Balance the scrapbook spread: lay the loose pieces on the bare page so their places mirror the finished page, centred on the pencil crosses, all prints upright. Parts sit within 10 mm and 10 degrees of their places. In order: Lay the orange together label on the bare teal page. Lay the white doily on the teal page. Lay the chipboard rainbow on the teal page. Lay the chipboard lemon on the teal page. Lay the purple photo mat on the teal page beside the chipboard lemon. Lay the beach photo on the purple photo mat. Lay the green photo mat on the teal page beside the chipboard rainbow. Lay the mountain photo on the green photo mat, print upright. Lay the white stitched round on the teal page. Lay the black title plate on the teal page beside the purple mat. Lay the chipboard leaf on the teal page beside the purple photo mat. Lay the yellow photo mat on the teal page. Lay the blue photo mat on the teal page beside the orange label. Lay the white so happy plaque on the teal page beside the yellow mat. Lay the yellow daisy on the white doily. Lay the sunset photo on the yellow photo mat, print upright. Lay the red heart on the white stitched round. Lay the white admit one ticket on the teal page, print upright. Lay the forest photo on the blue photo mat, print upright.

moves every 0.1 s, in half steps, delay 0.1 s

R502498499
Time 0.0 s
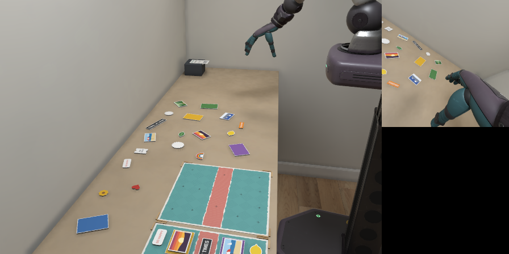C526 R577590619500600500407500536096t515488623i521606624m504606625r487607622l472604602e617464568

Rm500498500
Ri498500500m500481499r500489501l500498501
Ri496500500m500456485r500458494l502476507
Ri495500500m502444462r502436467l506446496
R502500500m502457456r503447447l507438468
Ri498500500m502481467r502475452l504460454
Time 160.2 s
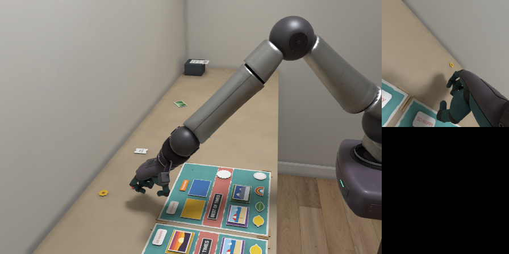C526 R469650452505599516403500526021t516522607i517572607m506544574r490540566l479539559e561537447

R348500556480510507500
R354508554482508508500
R374518549484508506500
R399526540488506507500
R433532528492504506500
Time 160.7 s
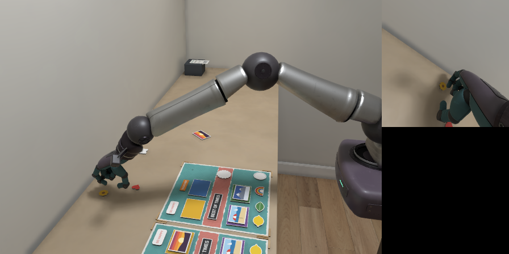C526 R439651462502600503405501532022t516522607i517572607m506544574r490540566l479539560e548562464

R461534517495502505500
R482528508
hold
hold
hold
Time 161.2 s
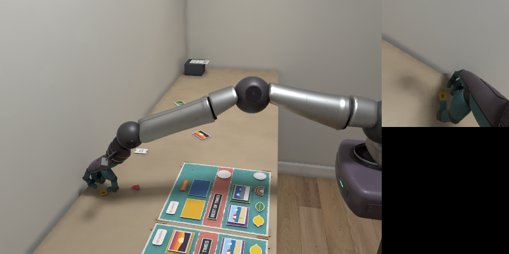C526 R432657465500600500406500533022t516522607i517572607m506544574r490540566l479539560e544578464

R502500500
hold
hold
R504508501
R504518499
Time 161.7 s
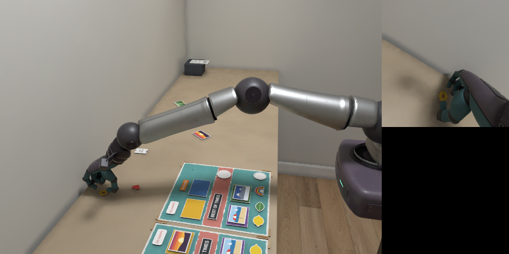C526 R432657465500600500406500533022t516522607i517572607m506544574r490540566l479539560e544578464

R504524499
R502520500t501505500i501495501
R502512500
hold
Ri500497500
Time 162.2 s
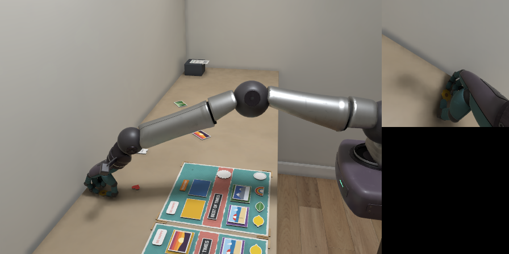C526 R432661465500600500406500533016t517525607i517568608m506544574r490540566l479539560e543581463

Rt500501500
Rt500502500
Rt500499499i500498499
Rt500501498i501496498m500500498r500500498l500501498
Rm500500497r500500497l501500497
Rt500503499i500496499m500500497
Ri500496499m500500497r500500497l501500497
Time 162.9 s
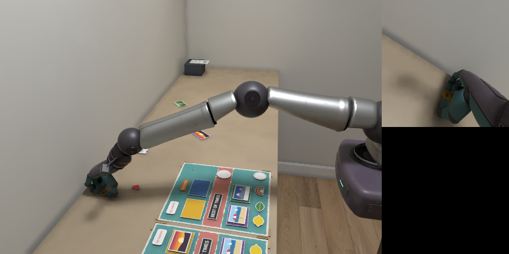C526 R432661465500600500406500533014t517526606i518566607m506544573r490540565l479539558e543581463

R504496501t500504499i500495499m500500497r500500497
R503492503i501494498m500500497l500500498
R501484502t500506498i501493498m500500497r500500497l500500498
R501478502
R502480500m500500497r500500497l501501498
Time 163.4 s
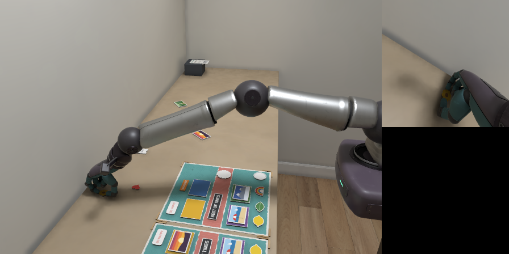C526 R432661465500600500406500533013t517527607i517566608m506544568r491540561l479539555e543580463

hold
Ri501493497m500500497r499501498l500501498
hold
hold
Rm500501498r500501499l500501499
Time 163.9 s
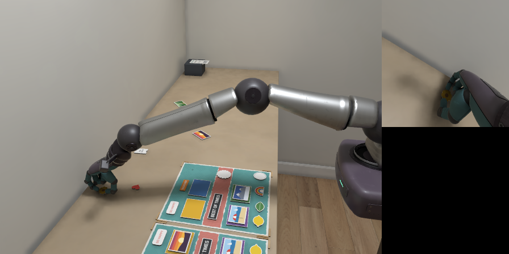C526 R432658465500600500406500533013t517527607i517566608m506544564r490540557l479540552e544579463

hold
R504496501
Rr500502499l500501500
hold
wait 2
R510484502
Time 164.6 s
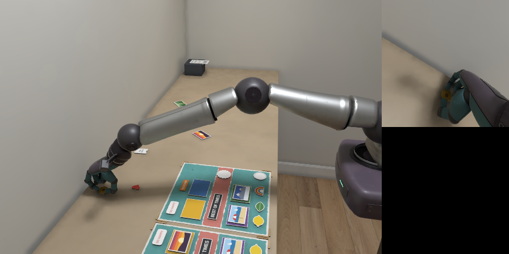C526 R432658465500600500406500533014t517527607i517566608m506545562r490543556l478542551e544578464

R521472505500502500500
R550462513500504500500
R581462521500506500500
R618468530500508500500e554360522
R642472536500512500500e565356510
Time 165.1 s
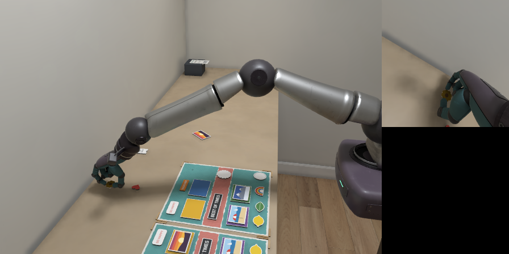C526 R440653467500600500406500535014t517527607i517566608m506545562r490543556l478542551e547567466

R657480540500514498500
R661486539500514498500
R664490537500512498500
R664494537500512498500
R663498539499514498500
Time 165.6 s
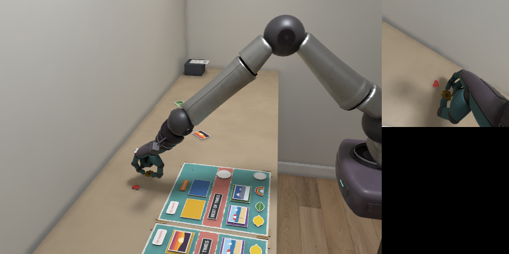C526 R471649475499600501410499544014t517527607i517566608m506545562r490543556l478542551e561539463

R662504537499514498500
R658510536499514498500
R652510534500512498500
R650510536500512498500
R649510538500512500500
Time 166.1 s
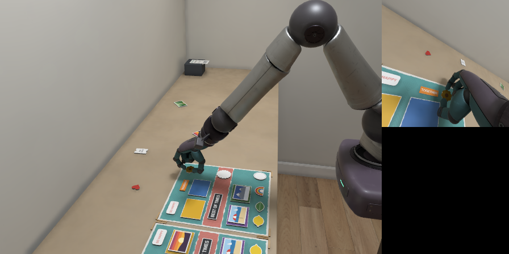C526 R502651482500600500414500551014t517527607i517566608m506545562r490543556l478542551e570528440

R637512537500512500500
R618516532502510500500
R583520523502508500500
R552524513
R525524506
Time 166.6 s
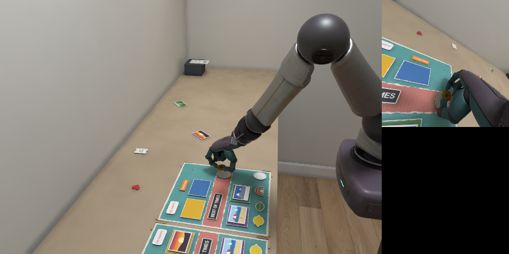C526 R526654488500600500418500557014t517527607i517566608m506545562r490543556l478542551e570533423

R512524503
R505522503
R502516500t500505498i501494498
R501510502t500502499i500497499
Rt500499500i500501500
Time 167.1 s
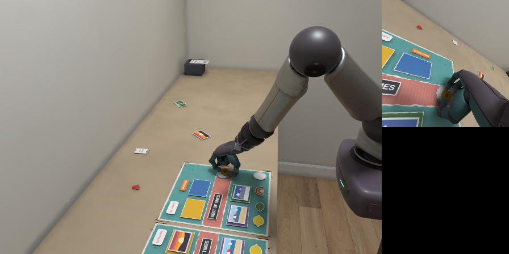C526 R528658488500600500419500558014t517527607i517566608m506545562r490543556l478542551e566539421

Rt500497500i500503500
hold
Ri500503500m500499503r500499502l500499502
R502498500t500500499m500499506r500499504
Rt500501500m500500507r500497505l501498505
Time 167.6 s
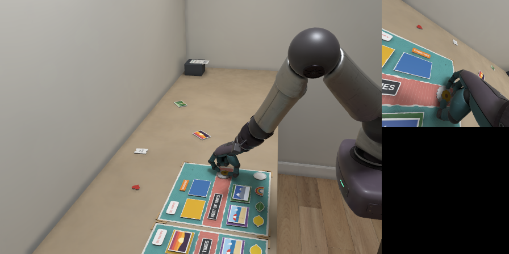C526 R528659488500600500419500558018t517524607i517569608m506544564r490542557l478542552e565539421

R502496500m500500506r500499506l500499503
Rm500500506l501498504
Rr500501504l501498503
Rm500500503r500500502l501499503
Rr500500502
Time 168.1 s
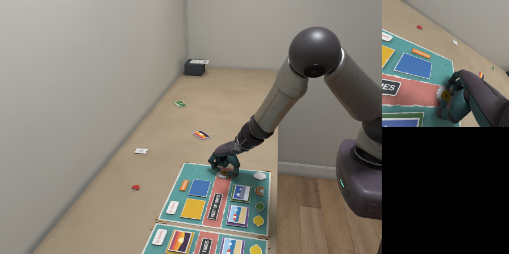C526 R528658488500600500419500558017t517525607i517569608m506544573r490541565l479538558e566539421

Rr500499501
Rl500500501
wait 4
R502496500
R501488502t499494500i499505500
R500474508500496500500t498489502i498511502
R497460522500490500500
R491458553500474500500e510462575
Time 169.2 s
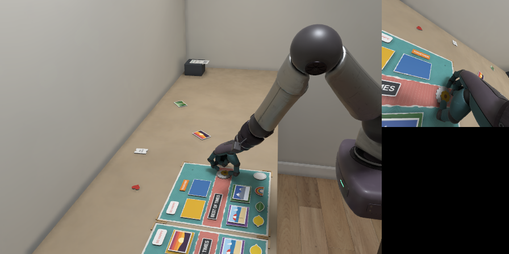C526 R528657488500600500418500558024t516520607i516574609m506544574r490540566l479539559e567537422

R480460588500458500500e491476607
R472468627500440500500t500499500e468502636
R468474653500428500500e454528656
R468482667498420500500e448554666
R469490672498418500500
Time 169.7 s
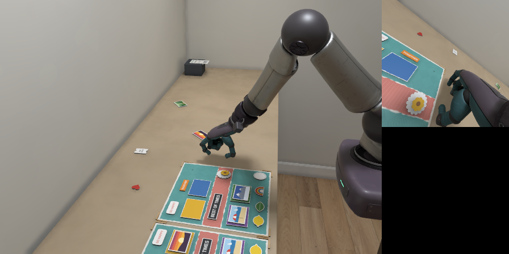C526 R523649506500600501405500531033t516514609i515580610m506544574r490540566l479539559e564534443

R469498672498418500500
R470506668500418500500
R470512660500422500500
R471516647500428502500
R475522624500440502500
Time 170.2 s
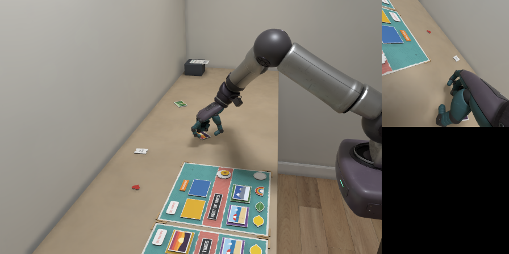C526 R516649541501600500404501473033t516514609i515580610m506544574r490540566l479539559e557552478

R480526596500452502500
R486528563501468502500
R493528535501482502500
R496520516501492502500
hold
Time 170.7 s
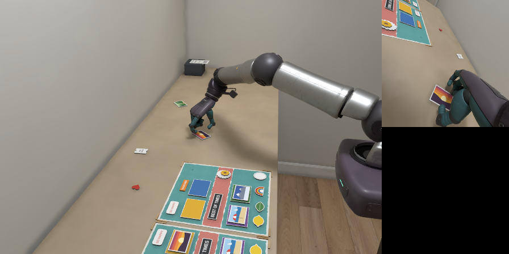C526 R512655560501600500417500444033t516514609i515580610m506544574r490540566l479539559e561573501

hold
hold
R500498498500500500500
hold
hold
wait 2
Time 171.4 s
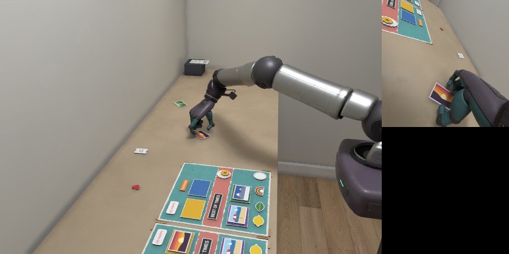C526 R511656561500600500418500443033t516514609i515580610m506544574r490540566l479539559e562575503

hold
R501498496
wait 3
R500506498
R501516496
R501522496
R500522498t500502499i500499499
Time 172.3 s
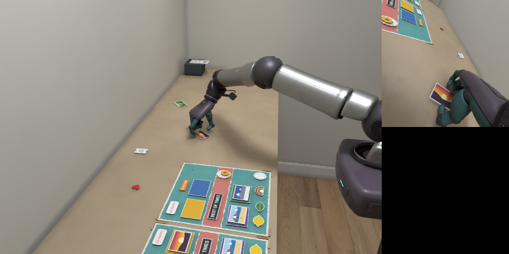C526 R511657561500600500418500443033t516514609i515580610m506544574r490540566l479539559e562575503

R500516498t500503499i500497499
R500512500t501504498i501495498
Rt501506499i500498500
R502504499t500502500i500498500m500500499r500500499l500501499
Rt500506498i501494498m500500497r500500497l501500498
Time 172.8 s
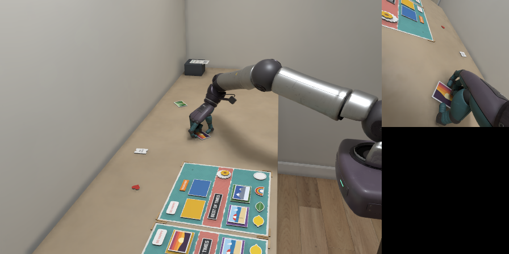C526 R511661560500600500418500443027t516518607i516576608m506544574r490540566l479539559e562577503

Rt500503498i501495498l501500497
Rm500500497r500500497l501500497
R502500499t501503499m500500497r500500497
R502496499m500500497r500501498l500501498
R502490499m500500497
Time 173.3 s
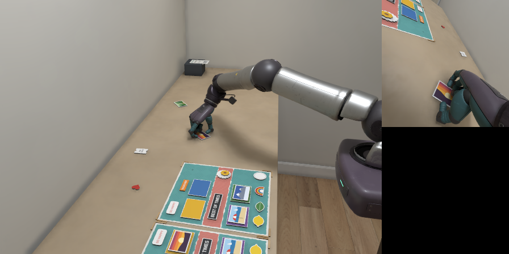C526 R511661560500600500418500443026t516519606i516575607m506544569r490540561l479539556e562578503

R502482499r499501499
R502476499
Rt499505499i500495499m500500499r499501498l500501499
R500488498
Rt500506499i501494499m500501498r500501498l500501498
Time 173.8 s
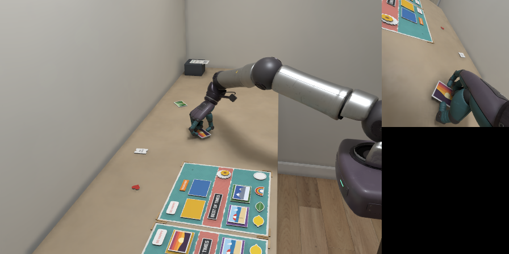C526 R511658560500600500418500443025t516519606i516575607m507544567r490541560l479541554e562576503

hold
Rm500500497r500501498l500501498
hold
R501490494500502500500
R501478488i501493498m500501499r500501498l500500499
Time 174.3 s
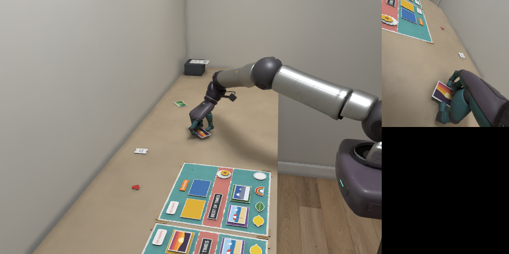C526 R511658560500600500418500443025t516519606i517575608m507544564r490542557l478542552e562576503

R499468465500508500500
R495466431500514500500
R492468395500522500500
R489472363500528500500
R488476342500532500500
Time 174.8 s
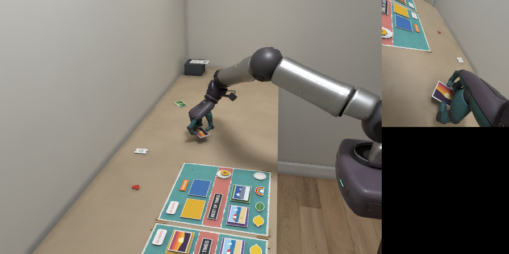C526 R510653549500600500413500451026t516519607i517575608m507545563r490543556l478542551e558566493

R488480334500532500500
R489486330500534500500
R489490330500534498500
R489494330500534498500
R489498332500534498500
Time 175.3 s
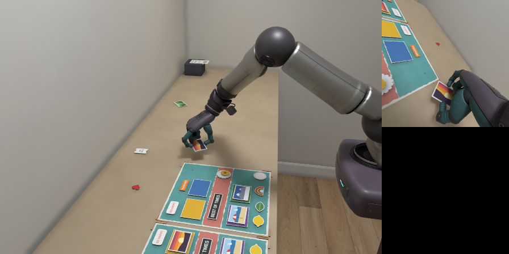C526 R507649515500600500404500472026t516519607i517575608m507545563r490543556l478542551e556546464

R491502333500534500500e537450369
R489504332500534500500e542458374
R489508332498534500500e545466379
R488510334498534500500e549472387
R490512337500534500500e550482391
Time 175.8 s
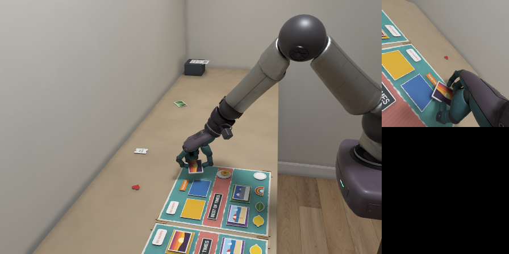C526 R504650481500600500400500496026t517519607i517575608m507545563r490543556l478542551e564535437

R490514337500532500500e551488397
R491516349500530500500e546498407
R492518370500526500500
R493520403500520500500
R497522437500514500500
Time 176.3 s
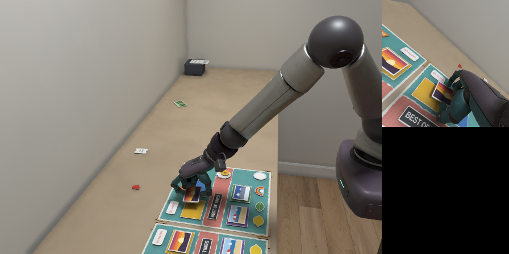C526 R502653450500600500402500518026t517519607i517575608m507545563r490543556l478542551e573533417

R500522467
R501524488
R500520498
R500518500
Rt500503499i500497499
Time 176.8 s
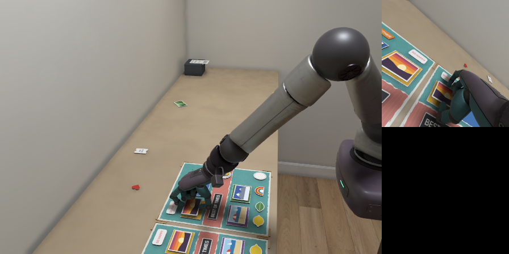C526 R501658444500600500403500522026t517519607i517575608m507545563r490543556l478542551e574537410

Rt501500500i500499500
Rt499498501i500502500
Rt498497501i500503500
Rt499498500
Rt500499500m500499504r500499502l500499501
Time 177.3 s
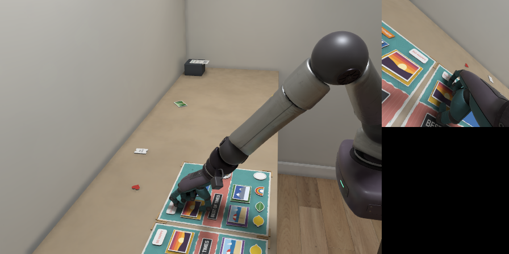C526 R501659444500600500403500522029t516517607i516577608m507545563r490543556l478542551e573539408

Rm500499506r500498506l501498505
Rt500499500r500499505l501499504
Rm500500506r500499503l501499506
R504496501m500500505r500498504
Rm500499505l501498503
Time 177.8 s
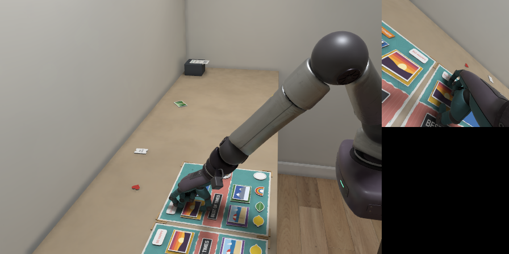C526 R501659444500600500403500522030t516516607i516578608m507544570r490541561l478540556e573539408

Rl500500502
R501496502r500500502l500500501
Rl500500501
hold
Rr500501501
hold
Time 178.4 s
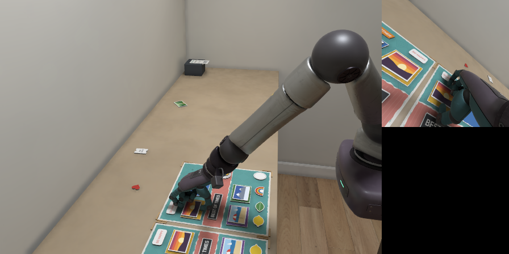C526 R501659444500600500403500522030t516516607i516578608m507543574r490540566l479539560e573538409

hold
hold
R503500503
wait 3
R502494500
R501486502t500503499i500495500
R497470505500498500500t500504499
R487458511500494500500t501505499i500495500
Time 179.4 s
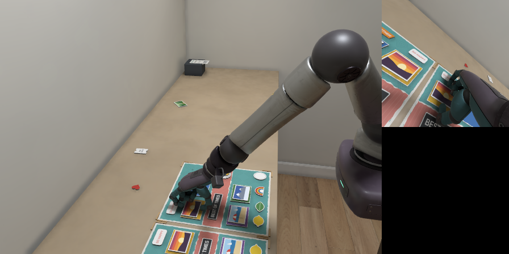C526 R501658444500600500402500522029t516516607i516577608m507543574r490540566l479539560e574538409

R461454525500484500500t501505500i501496500e492458587
R433456543500472500500
R404466562500462502500i500498500e451496620
R384474576500454502500t500498500e437528602
R376486582500450502500t500500499i500497499m500500499r500500499l500500499
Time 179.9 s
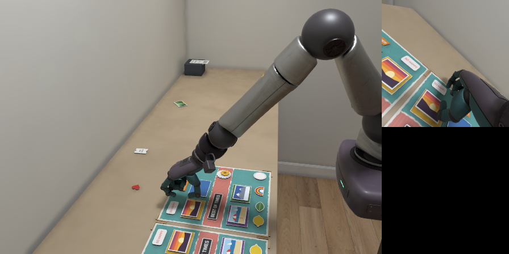C526 R492651450500600500400500510019t517523606i517570608m507543574r490540566l479539560e571531427

R376498584500446500500t500499500i500499500m500501500r499500500l501500500
R380508581500448500500t500503499i500497499m500500499r500500499l500500499
R388516577500452500500t500501500i500502500m500500501r500500501l500500501
R406524563500460500500
R428528548500468500500
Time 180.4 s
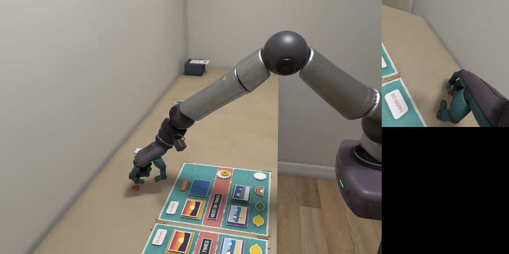C526 R466650466500600500403500474018t517523606i517568607m507543574r490540565l478539559e555546442

R455532532500480502500l501500500
R475534518500488502500
R490524508
R498514501
hold
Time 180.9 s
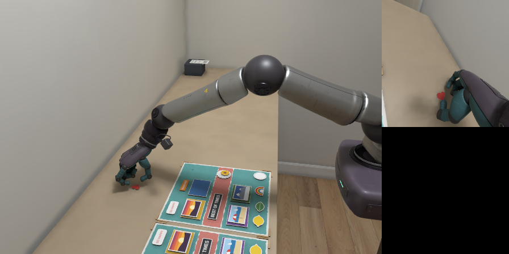C526 R456657473500600500408500460019t517523606i517571607m507543574r490540566l479539560e547561450

hold
hold
hold
R502508500
R502518500
R502524500
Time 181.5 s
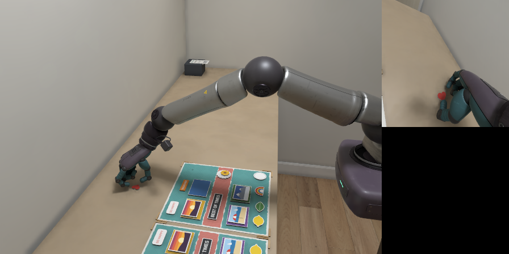C526 R456657473500600500408500460019t517523606i517571607m507543574r490540566l479539560e547561451

R502522500t500504501i500496501
hold
Rt501504500i501495500
Rt501503500i501496500
hold
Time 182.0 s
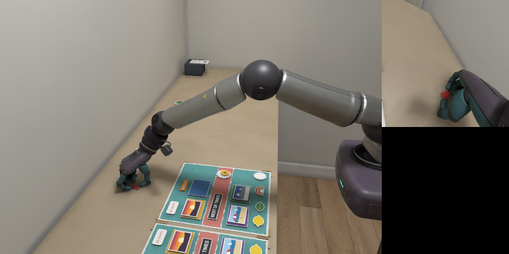C526 R456661472500600500408500460014t517527607i517567608m507543574r490540566l479539560e546563451

Rt500502500i500498500
Rt499500500
Rt500500499i500497499m500500499r500500499l500500499
Rt500501499i500496499m500500497r500500497l500500498
Rl500500497
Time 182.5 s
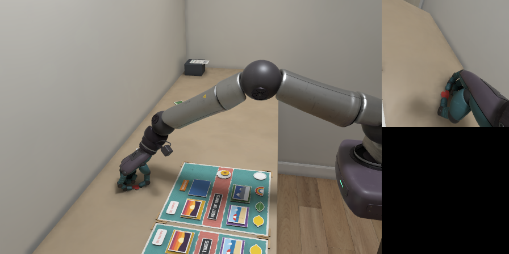C526 R456661472500600500408500460010t517528606i518564607m507543574r490540566l479539560e546563451

Rt501504499i501496499m500500497r500500497
R502496500t500505498i501494498m500500497r500500497l501500497
R502492500m500500497r500500497
R502484500t500506497i501493497m500500497r500500497l501501498
R502478500i501492497m500500497r500500497l500501498
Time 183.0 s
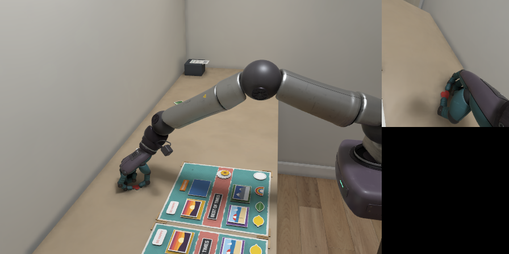C526 R456661472500600500408500460010t518529607i518563608m507543569r490540561l479539556e546563451

R504480501
Rm500500497r500501497l500500498
hold
Rm500500497l500501498
hold
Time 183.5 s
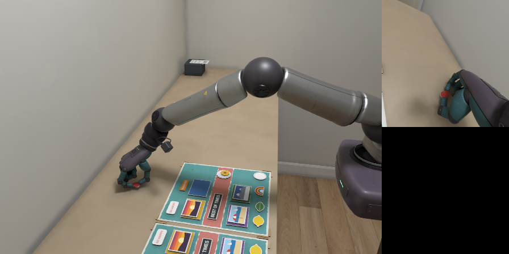C526 R456658472500600500408500460009t518529607i518563609m507543565r490541558l479540553e547561451

Rm500501498r499501499
R506492501500502500500
R512478503500504500500
R533468506500514500500i502492496m500501500r500502499l500501499
R568462509500526500500
R604466514500540500500e554396474
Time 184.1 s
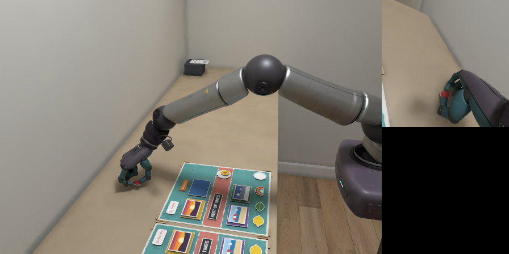C526 R458656473500600500407500462010t518529607i518563609m507545563r490542556l478541551e548559450

R636470518500552500500
R656476521500560500500
R666484521500564500500
R670488522500566498500
R670494520499566498500e571432456
